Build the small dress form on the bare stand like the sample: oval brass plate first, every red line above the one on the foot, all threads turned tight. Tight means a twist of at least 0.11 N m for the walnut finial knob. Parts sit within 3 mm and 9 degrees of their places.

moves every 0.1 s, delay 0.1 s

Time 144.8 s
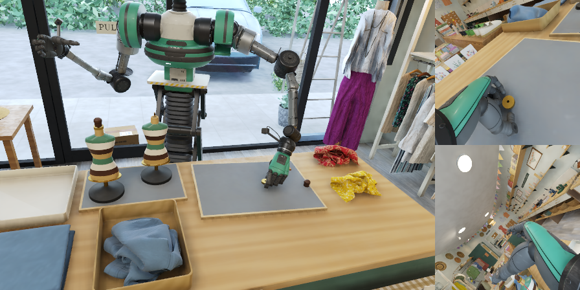C528 R370554520580484442440479423096t515488623i521606624m504606625r487607622l472604602e384618623 L561671495475597506525500597029t517483607i516423608m506456575r490460566l478461560e581573580

hold
hold
hold
hold
Lt500498500i500502500
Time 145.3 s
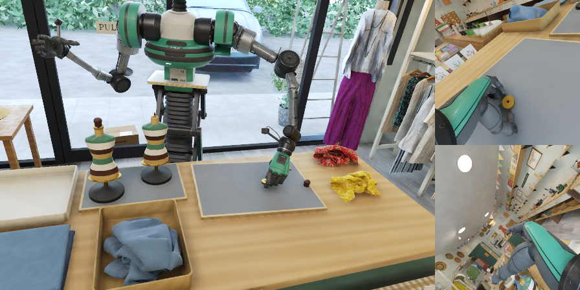C528 R370554520580484442440479423096t515488623i521606624m504606625r487607622l472604602e384618623 L561671495475597506525500597029t516484607i516423608m506456575r490460566l478461560e581573580

L500501500t501492500i501508500
Lt501488500i501512500
Lt501488500i501512500
Li501512500
Lt500498500i500501500
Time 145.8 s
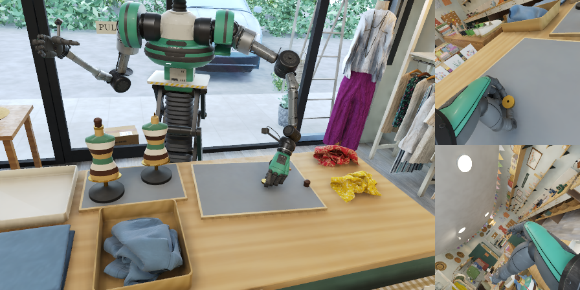C528 R370554520580484442440479423096t515488623i521606624m504606625r487607622l472604602e384618623 L561671495475597506525500597014t517474607i517434608m506456575r490460566l478461560e581573580

Lt499505499i500501498m500500499r500500499l500500499
Lt499502498i501503497m500500497r500500497l501500497
Lt499500498i501506497
Lt500498499i501504498m500500497r500500497l501499497
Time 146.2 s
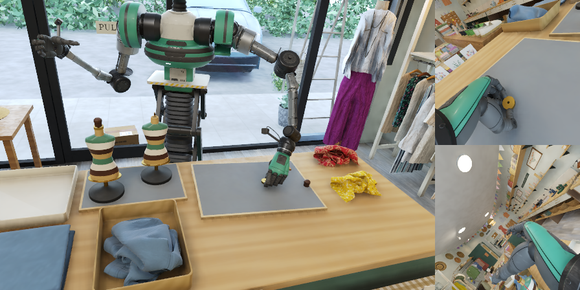C528 R370554520580484442440479423096t515488623i521606624m504606625r487607622l472604602e384618623 L561671495475597506525500597016t517477606i518436607m506456573r490460565l479461559e581573580

Lt501494499i501505499m500500497r500500497l501499497
Lt501495499m500500497r500500497
L500498500t500499500i500503500m500500497r500500497l500500498
L500494500t499501499i500504499m500500497r500499498l500500498
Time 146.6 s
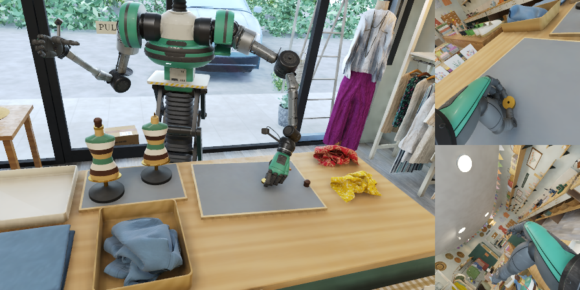C528 R370554520580484442440479423096t515488623i521606624m504606625r487607622l472604602e384618623 L561671495475597506525500597013t518474606i518436608m506456569r490460561l479460555e581573580

L500488499t499500499l500499499
L499484500r499498499
L498482499
L493477494
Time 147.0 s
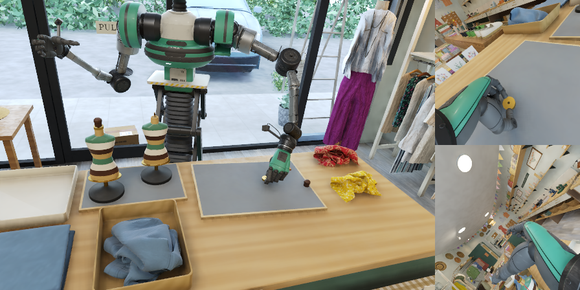C528 R370554520580484442440479423096t515488623i521606624m504606625r487607622l472604602e384618623 L561667495475597506525500597014t517476606i518437608m506456567r490459559l479459553e583570581

L487471489
L475465484501500500500
L465460480
L456459480
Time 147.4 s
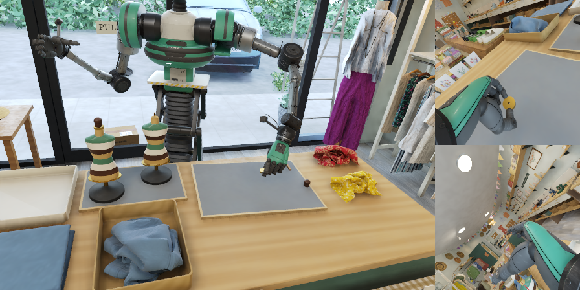C528 R370554520580484442440479423096t515488623i521606624m504606625r487607622l472604602e384618623 L555655491475597506525500597014t517476606i518437608m506456566r490458559l479459553e584564581

L451460482t500498499
L447461486t500497499i501504498
L446462491i501505498m500499498r500499499l500500499e494493484
L444463496t500497498i501506497r500499498
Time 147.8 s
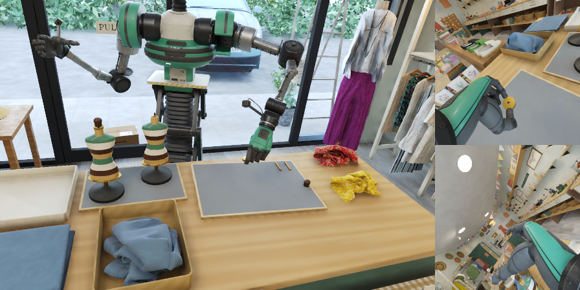C528 R370554520580484442440479423096t515488623i521606624m504606625r487607622l472604602e384618623 L535638483475597507525500597014t517475607i518437608m506456566r490458559l479459553e583561576

L443464499t500496498i501507497m500499498l500499498
L442467503m500500498r500500498
L442468507
L442469511m500500499
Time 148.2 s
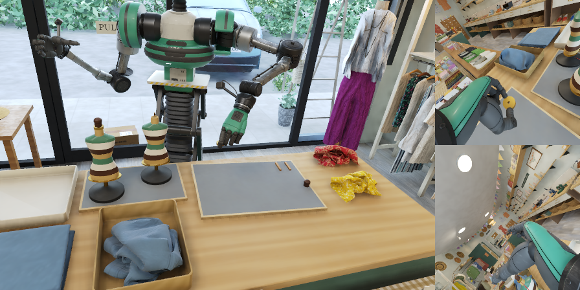C528 R370554520580484442440479423096t515488623i521606624m504606625r487607622l472604602e384618623 L510623482475597507525500597014t518474607i517436609m506455564r490457557l478458551e579560568

L442471514e483497476
L442472516e480496474
L444474517e477497473
L451479515e478498476
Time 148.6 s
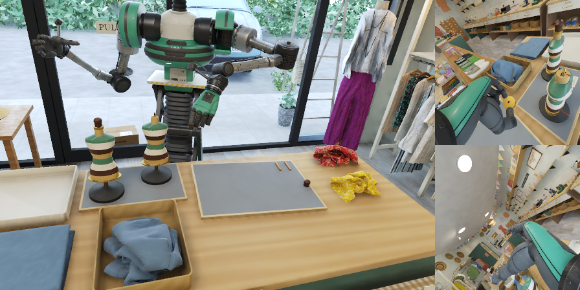C528 R370554520580484442440479423096t515488623i521606624m504606625r487607622l472604602e385618623 L485610487475597506525500597013t518474607i517436609m506455563r490458556l478458551e572559558

L459483511
L470488507
L481494504t499499498i501506497
L491497501t499501499i501504498m500500501
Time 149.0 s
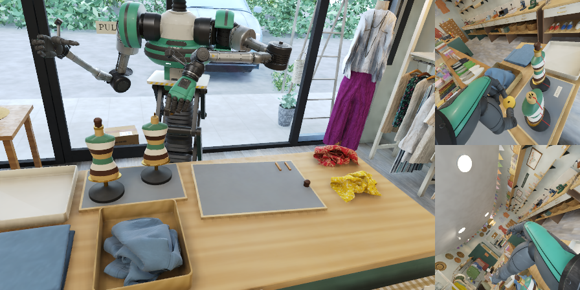C528 R370554520580484442440479423096t515488623i521606624m504606625r487607622l472604602e385618623 L467603492475597506525500597013t518474607i517436609m506455563r490458556l478458551e563558548

Lm500500502r500500502l501501501
L500500500t499500499m500501503l501501502
Lr500501502
L499500501
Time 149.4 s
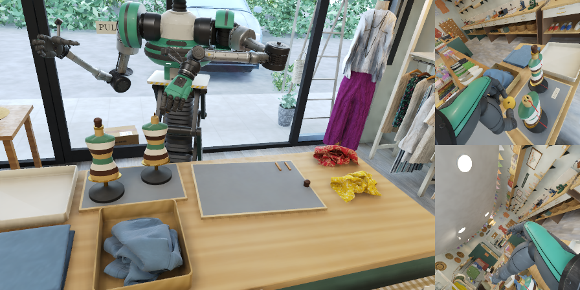C528 R370554520580484442440479423096t515488623i521606624m504606625r487607622l472604602e385618623 L465602492475597507525500597015t517476607i518437608m506455565r490458558l479459552e561558547

L494499502
L487499503500500501500
L481499503501500501500
L478500504501500501500
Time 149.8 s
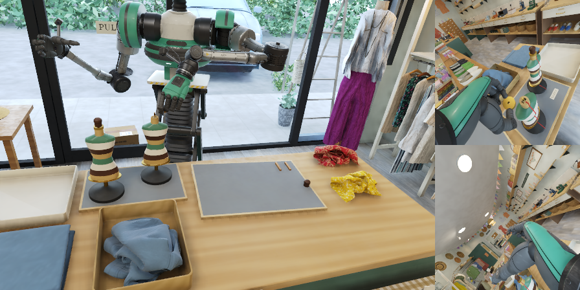C528 R370554520580484442440479423096t515488623i521606624m504606625r487607622l472604602e385618623 L462602492475596507525500597014t517476607i518437608m506456566r490458559l479459553e560558546

L483502504
L490504503500500501500
L496503501
hold
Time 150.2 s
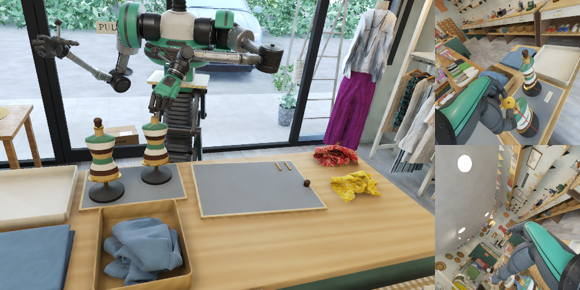C528 R370554520580484442440479423096t515488623i521606624m504606625r487607622l472604602e385618623 L454603494473596507525499597014t517476607i518437608m506456566r490458559l479459553e555560543

hold
hold
L500500501
L500502501
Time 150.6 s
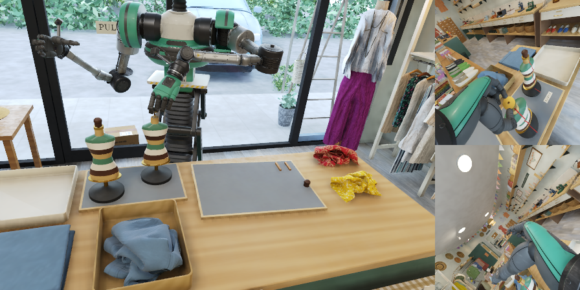C528 R370554520580484442440479423096t515488623i521606624m504606625r487607622l472604602e385618623 L454603494473596507525499597014t517476607i518437608m506456566r490458559l479459553e554560543

L500505500
L500506499
L500505500
L500505500e501498500
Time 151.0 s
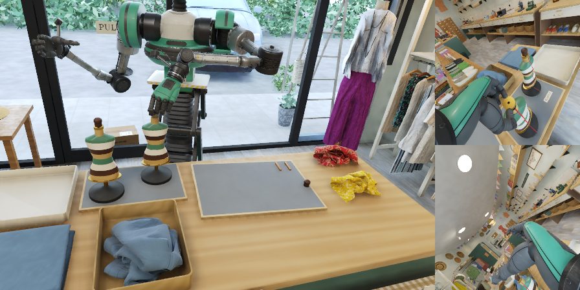C528 R370554520580484442440479423096t515488623i521606624m504606625r487607622l472604602e385618623 L454605494473596508525499597014t517476607i518437608m506456566r490458559l479459553e554561543

L500505500
L500505500
L500506501
L500505501
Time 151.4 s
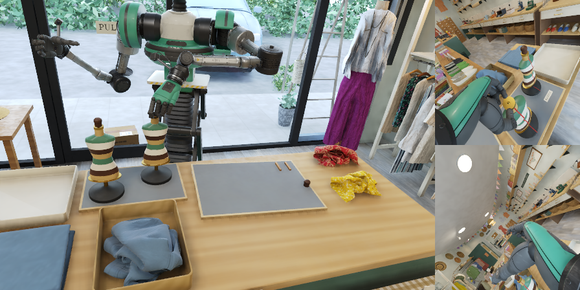C528 R370554520580484442440479423096t515488623i521606624m504606625r487607622l472604602e384618623 L454608494473596507525499597014t517476607i518437608m506456566r490458559l479459553e554561543

L500504500
L500503500
hold
L500499500t501498500
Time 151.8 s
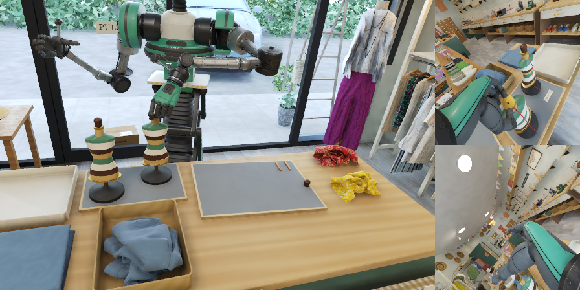C528 R370554520580484442440479423096t515488623i521606624m504606625r487607622l472604602e384618623 L454609494473596507525500597014t517476606i518437608m506456566r490458559l479459553e554562543

Li500504499
L500500500m500499499r500499499
Lt500498499
hold
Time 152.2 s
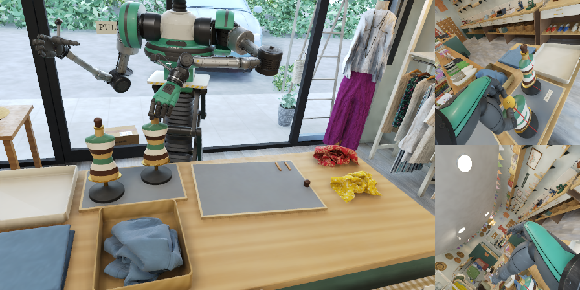C528 R370554520580484442440479423096t515488623i521606624m504606625r487607622l472604602e384618623 L454609494473596507525499597014t518475607i518437608m506456566r490458558l479459553e554562543

hold
L500501500500500501500t500499500i501503499
L501500500501500502500t499500500i500501500
L507496498t500501500i500499500
L515491496500500500500t500502500i500498500
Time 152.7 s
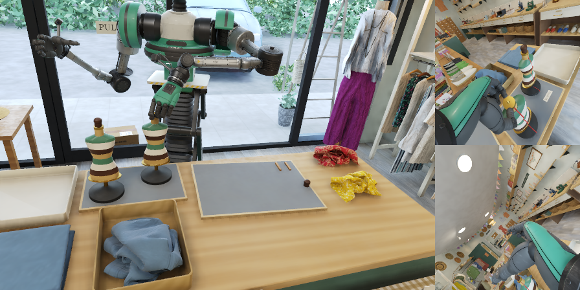C528 R370554520580484442440479423096t515488623i521606624m504606625r487607622l472604602e384618623 L454609494472596508525499597014t518475607i518436608m506455565r490458558l479459553e555562543

L524484494499500499500t500503500i500498500
L528481493t499506500i499491500m500501503r500501502l500501502
L524484494500500499500t497511503i498487499m500501505r500502503
L516489496t497508503i498488501m500500506r500501503
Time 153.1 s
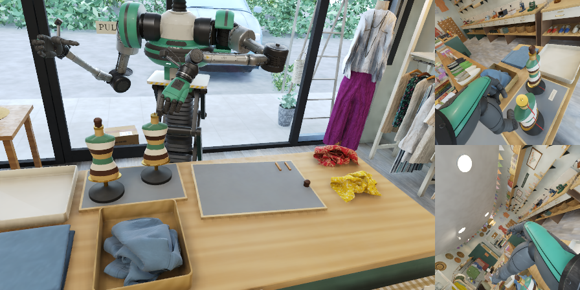C528 R370554520580484442440479423096t515488623i521606624m504606625r487607622l472604602e384618623 L463603492472596507525500597020t518479607i517432608m506455566r490458558l479459553e561559547

L508494497500500499500t499503501i499493501m500500506l500500502
Lt500500499r500500502
Lr500500502l500500502
Lr500500502
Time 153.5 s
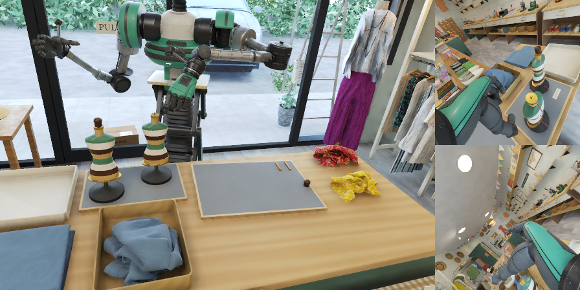C528 R370554520580484442440479423096t515488623i521606624m504606625r487607622l472604602e384618623 L468600490473596507525499597033t516486609i516421609m506456573r490459562l478460556e564558549

Lr500500502l500500502
Lt500501503i500497505m500500504
Lt501508511i502489513m499495523r500501501
Lt501517514i502480514m498472544r500501501l501501501
Lt499521511i504479508m498449544r500501501
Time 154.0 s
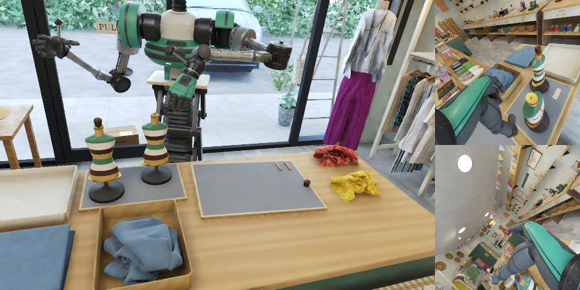C528 R370554520580484442440479423096t515488623i521606624m504606625r487607622l472604602e384618623 L468600490473596507525499597037t516488613i516415616m507456581r490459564l478460558e564558549

Lt500517504i506490503m500446526r500500501
Lt499510500i506498501m503467506
Lt499504499i504498500m502483500
hold
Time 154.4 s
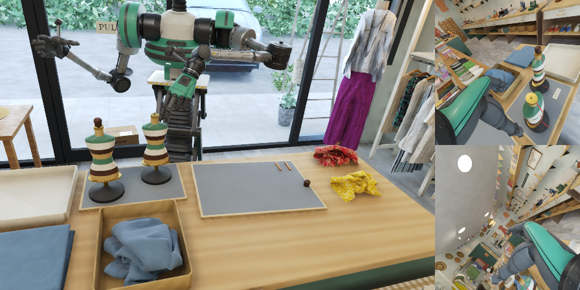C528 R370554520580484442440479423096t515488623i521606624m504606625r487607622l472604602e384618623 L468600490473596507525499597096t516511623i522396625m505401625r490460566l479461559e564558549

hold
L509500499500497500500t500492501i500507501m500506500
L520502497500493499500t500487501i500512501m500512500
L533506497500488498500t500485501i500512501m500512500
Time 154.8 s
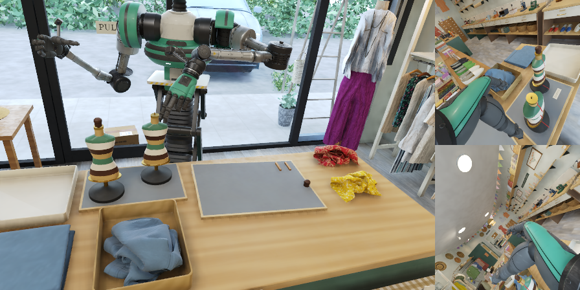C528 R370554520580484442440479423096t515488623i521606624m504606625r487607622l472604602e384618623 L469600490473596507523499597096t515510623i524396625m506395625r490460566l479461559e564558550

L544511498499484497500t500487500i500512500m500512500e519498519
L554516499500481496500t500494500i500510500m500511500e524497525
L560518500500479496500t500495500i500504500m500505500e525498529
L563521501500479496500t500498500i500499500m500501500e522499530
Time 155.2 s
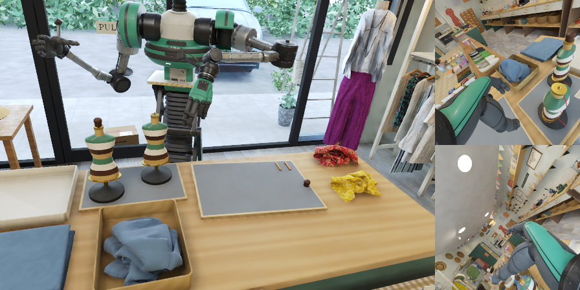C528 R370554520580484442440479423096t515488623i521606624m504606625r487607622l472604602e384618623 L487605489476597501501499600067t515494624i524413626m506412625r490460566l479461559e573557558

L563522501501479496500t500491500i500502500m500502500
L563523502501479496500t500499500i500502500
L562524502501479496500t500494500i500503500m500504500
L562524502502479496500t500503500m500501500
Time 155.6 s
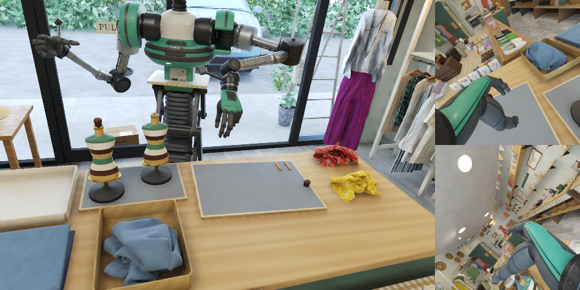C528 R370554520580484442440479423096t515488623i521606624m504606625r487607622l472604602e385618623 L515614490482598495469499595058t515488624i524415626m506415625r490460566l479461559e581557571

L562524502502479496500
L562525502502479496500
L562525503502480497500
L561526503502480497500
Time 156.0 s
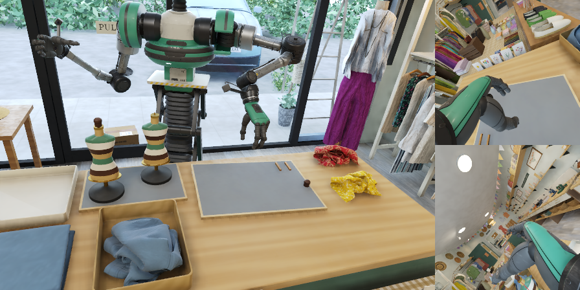C528 R370554520580484442440479423096t515488623i521606624m504606625r487607622l472604602e385618623 L542625491490599493441500581059t515490624i524416626m506416625r490460566l479461559e585557580

L562526502503480497500
L561526502503479497500
L560527502503479497500e499502497
L559528502503480497500e497503492
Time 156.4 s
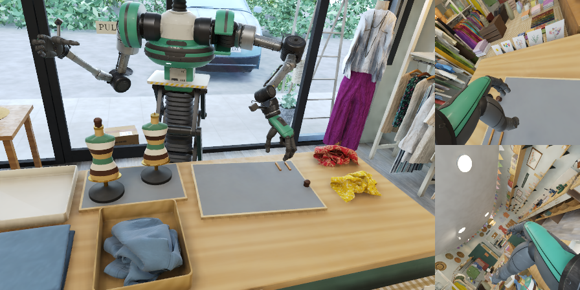C528 R370554520580484442440479423096t515488623i521606624m504606625r487607622l472604602e385618623 L569636493495600495419499559060t515491624i524416626m506416625r490460566l479461559e586557583

L557528501503481498500
L549526502503482498500
L539523502502485499500
L526518500501491499500
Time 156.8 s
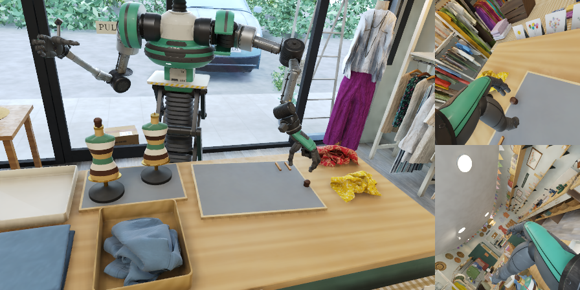C528 R370554520580484442440479423096t515488623i521606624m504606625r487607622l472604602e384618623 L594649494499600499406500534060t515491624i524416626m506416625r490460566l479461559e584560578

L516513500501496499500
L507507500
hold
hold
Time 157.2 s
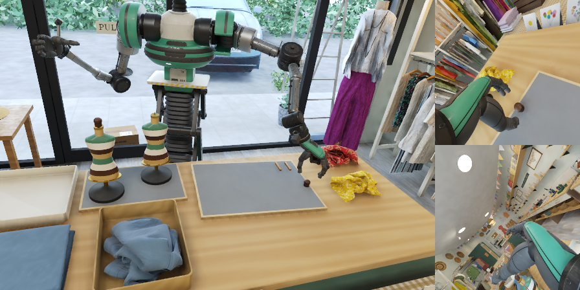C528 R370554520580484442440479423096t515488623i521606624m504606625r487607622l472604602e384618623 L602655495500600501403500525060t515491624i524416626m506416625r490460566l479461559e582563575

hold
hold
L500507501t500497500i500502500m500503500
L500514501t500495500i500504500m500505500
L500519501t500495500i500504500m500505500
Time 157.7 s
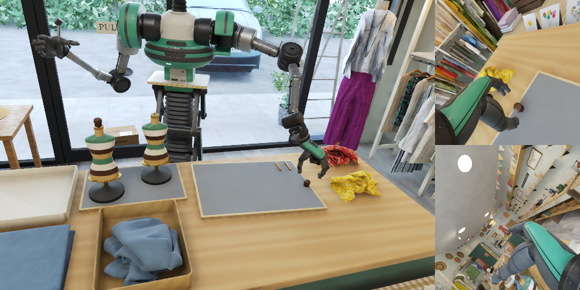C528 R370554520580484442440479423096t515488623i521606624m504606625r487607622l472604602e384618623 L602656495500600500403500525059t515490624i524416626m506416625r490460566l479461559e582564575

L500520502499499500500t500495500i500505500m500505500
L500518501t500496500i500505500m500505500
L500514501500500500500t500496500i500505500m500505500
L499507501t500496500i500505500m500505500
